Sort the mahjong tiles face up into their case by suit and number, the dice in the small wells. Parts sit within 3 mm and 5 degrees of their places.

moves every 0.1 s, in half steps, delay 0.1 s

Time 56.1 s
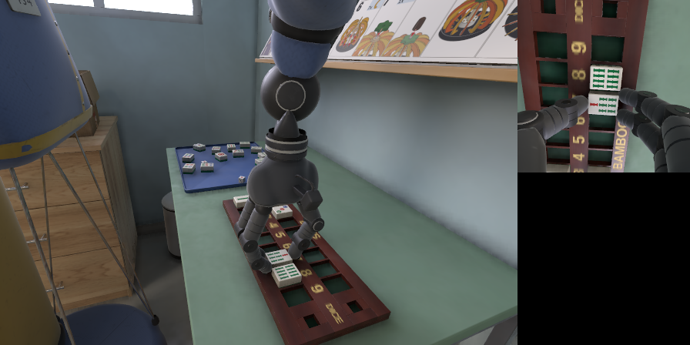C523 R510574340500600500406500466039t500468677i515529678m485529678e499445242

Rt500495500i500506500m500506500
hold
hold
hold
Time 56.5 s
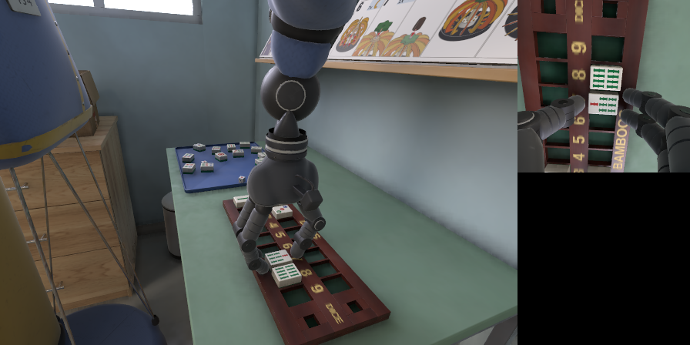C523 R510574340500600500406500466050t500463677i515535678m485536678e499445242

hold
R496490502
R496476502
R498466508
R496466523
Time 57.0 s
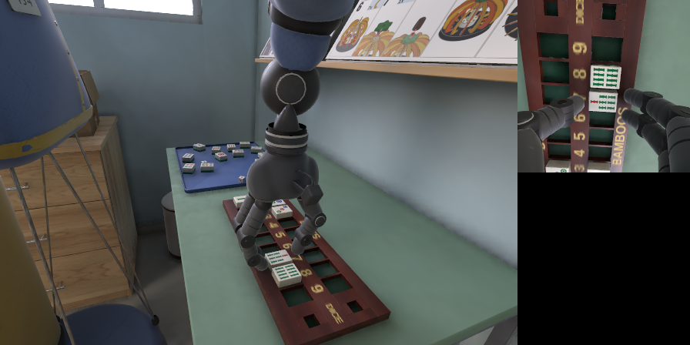C523 R510570341501600500406501466051t500463677i515536678m485536678e498444242

R494470544498498501500
R496478568498496501500
R496484589500496500500e553484581
R494492601500496500500e559486596
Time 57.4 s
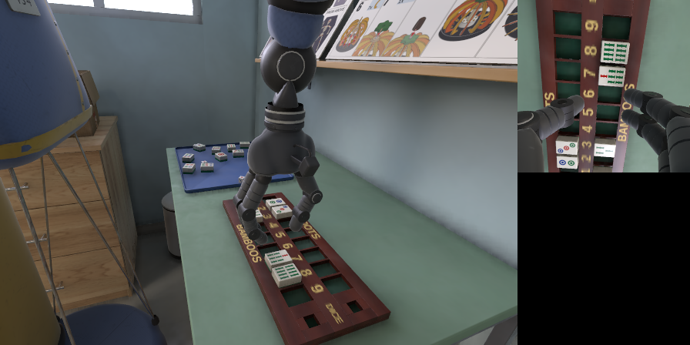C523 R510566354500600500407500464051t500463677i515536678m485536678e507440255

R491496609500494500500e560494606
R493498613500494500500e557498608
R493498613501494502500e549500607
R493496613503494501500e541500605
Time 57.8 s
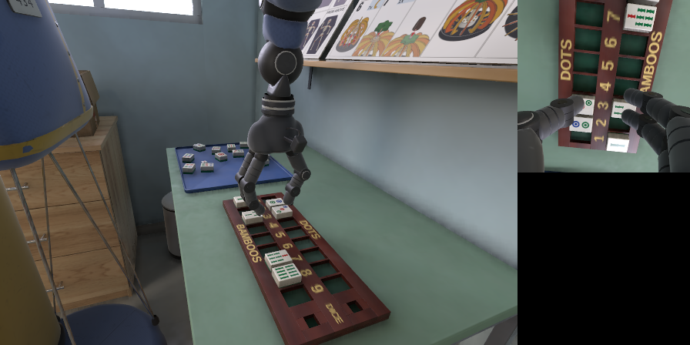C523 R509566377500600499408499460051t500463677i515536678m485536678e520438280

R494496615502494499500e538502607
R493498613502494499500e531504608
R490498612
R492496611502496499500
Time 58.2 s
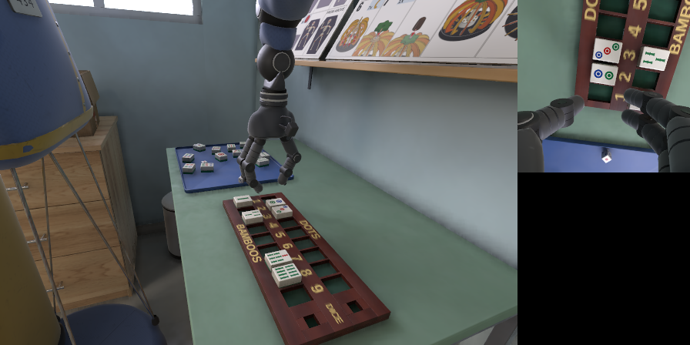C523 R508566401500600500410499457051t500463677i515536678m485536678e527438305

R495496612502494499500
R493498613502494499500e512504605
R492498611500494500500e506500608
R492496611500494500500
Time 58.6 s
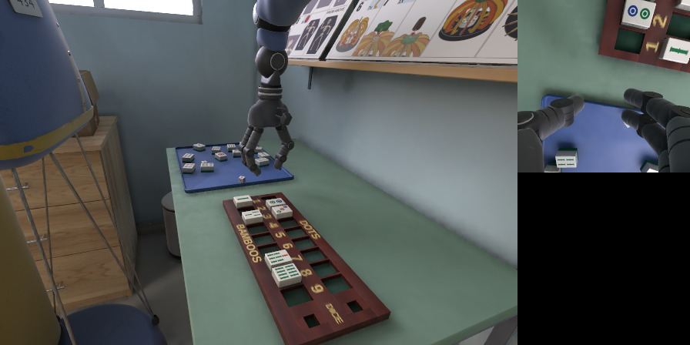C523 R507565425500600499412499453051t500463677i515536678m485536678e530438329

R492498611502494499500
R493498613502494499500
R494504606
R493514592502496499500e490512585
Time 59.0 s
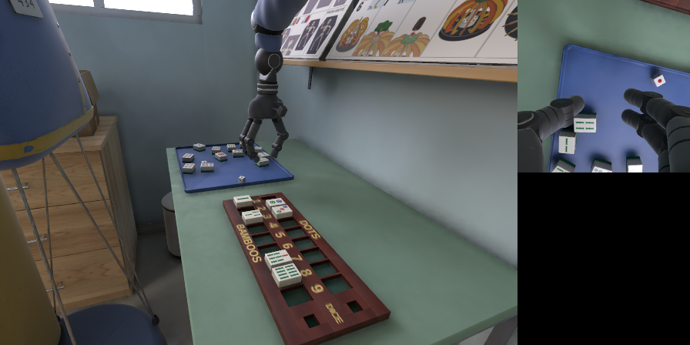C523 R506566448499600499413499450051t500463677i515536678m485536678e529440351

R494520569e491518564
R496520548501498497500e495518541
R497514524501498497500
R499504510
